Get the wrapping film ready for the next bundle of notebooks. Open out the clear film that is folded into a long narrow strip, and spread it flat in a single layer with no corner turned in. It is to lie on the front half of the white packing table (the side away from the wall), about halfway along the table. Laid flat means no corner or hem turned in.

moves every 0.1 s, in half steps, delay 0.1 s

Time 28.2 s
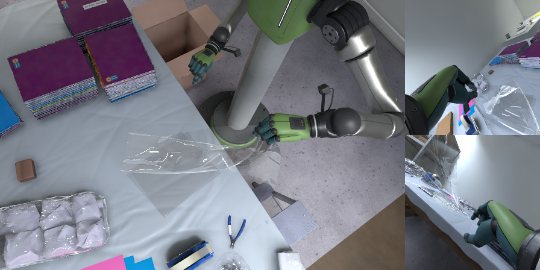C567 R521779429461567437465426443024t515520624i515574625m507543575r490540566l479539560e587747546 L558698337447585499585553502000t513460625i517449626m507455563r490457556l478458551e672715357

hold
hold
hold
hold
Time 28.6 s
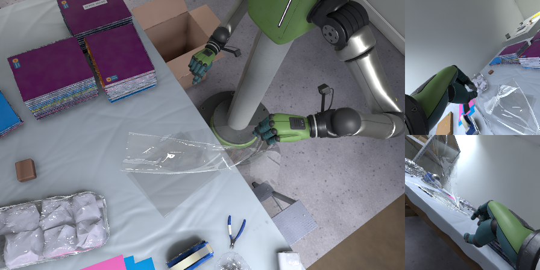C567 R521779429461567437465426443024t515520624i515574625m507543575r490540566l479539560e587747546 L558698337447585499585553502000t513460625i517449626m507455563r490457556l478458551e672715357

hold
hold
hold
Re493500504
hold
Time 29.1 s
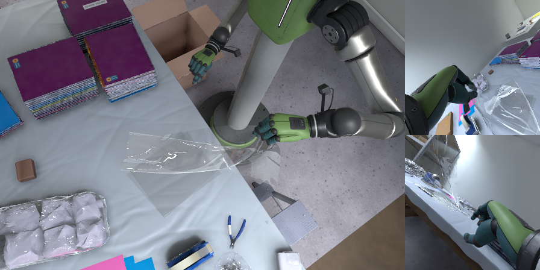C567 R521779429461567437465426443024t515520624i515574625m507543575r490540566l479539560e587747546 L558698337447585499585553502000t513460625i517449626m507455563r490457556l478458551e672715357

Re489502505
hold
R498500501e487502507
Re486502508
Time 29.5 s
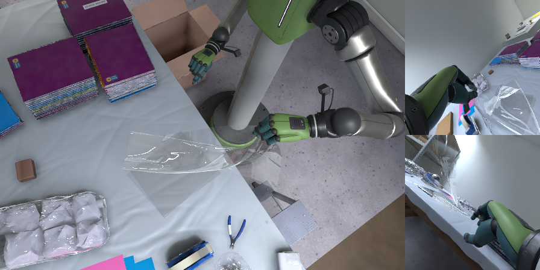C567 R521779429462567437465426443024t515520624i515574625m507543575r490540566l479539560e586747547 L558698337447585499585553502000t513460625i517449626m507455563r490457556l478458551e672715357

hold
Re487500507
Re480502509
Re478502510
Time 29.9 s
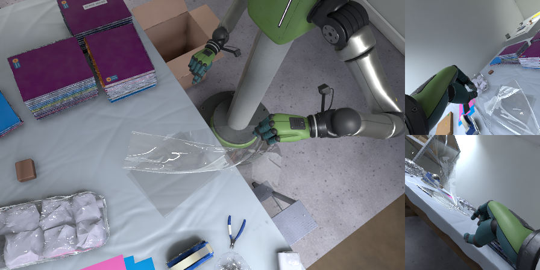C567 R521779429462567436465426443024t515520624i515574625m507543575r490540566l479539560e583747549 L558698337447585499585553502000t513460625i517449626m507455563r490457556l478458551e672715357

Re476502510
Re469502514
R500500500e459500517
Re447500518
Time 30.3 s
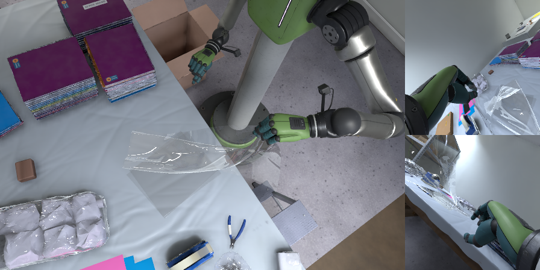C567 R521779429462567436465426443024t515520624i515574625m507543575r490540566l479539560e577748552 L558698337447585499585553502000t513460625i517449626m507455563r490457556l478458551e672715357

R498498499e431500520
Re416498520
Re407496516
Re400492512
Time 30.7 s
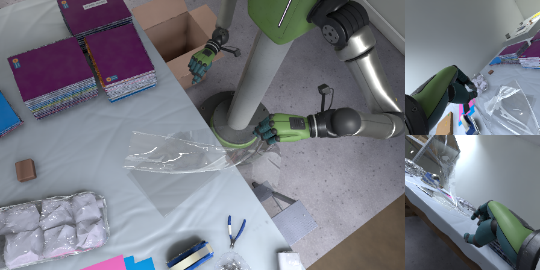C567 R521779429462567436465426443024t515520624i515574625m507543575r490540566l479539560e563748556 L558698337447585499585553502000t513460625i517449626m507455563r490457556l478458551e672715357

Re398490504
R498500499e408490495
R493500489501502502500e449500487
R488500476499502502500
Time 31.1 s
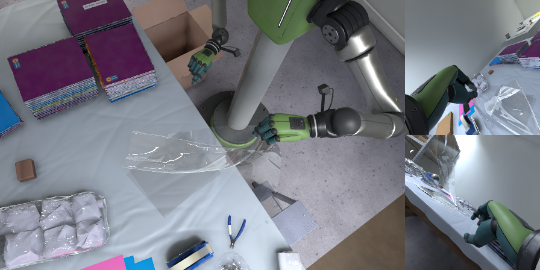C567 R521779429461567437465426443024t515520624i515574625m507543575r490540566l479539560e542746557 L558698337447585499585553502000t513460625i517449626m507455563r490457556l478458551e672715357

R481498458498504501500
R472498441498504501500
R465496429497506503500
R459496422497506503500
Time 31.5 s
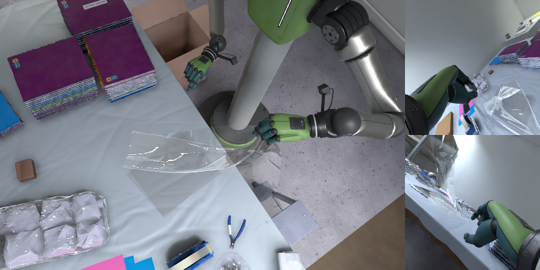C567 R516779419459566437464424445024t515520624i515574625m507543575r490540566l479539560e540750549 L558698337447585499585553502000t513460625i517449626m507455563r490457556l478458551e672715357

R458496418497506503500
R458496420497506503500
R460496419497506503500
R460496419496506501500
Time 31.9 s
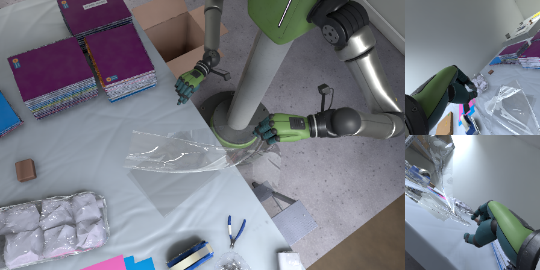C567 R506778401454563437464422449024t515520624i515574625m507543575r490540566l479539560e539757532 L558698337447585499585553502000t513460625i517449626m507455563r490457556l478458551e672715357

R464496427496506501500
R470498440497506503500
R479498458
R487498474
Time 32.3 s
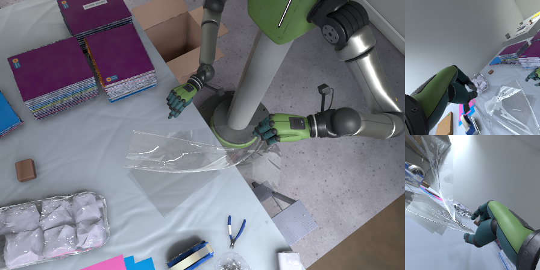C567 R499777386450560437463420452024t515520624i515574625m507543575r490540566l479539560e538760514 L558698337447585499585553502000t513460625i517449626m507455563r490457556l478458551e672715357

R495498489
hold
hold
hold
